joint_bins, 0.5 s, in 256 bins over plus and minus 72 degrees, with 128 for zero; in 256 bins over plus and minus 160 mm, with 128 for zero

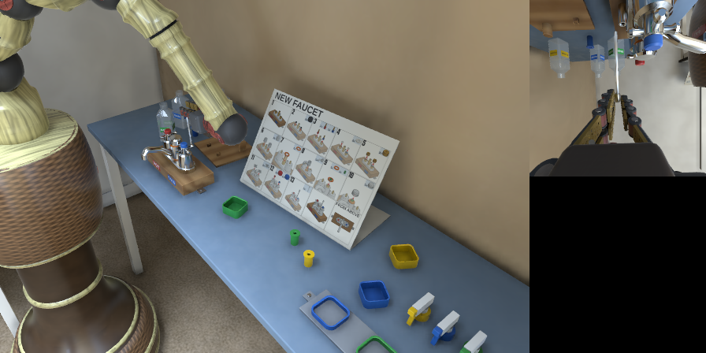R joints 49 35 37 77 46 99 23, 459 -191 206, 11 97 -22, -99 11 0, 11. Torso joints 279. Base. Camera -114 -1239 809, 52 62 -59, 77 -64 0

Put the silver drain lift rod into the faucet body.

131 136 128 123 128 136 125 0 128 128 128 128
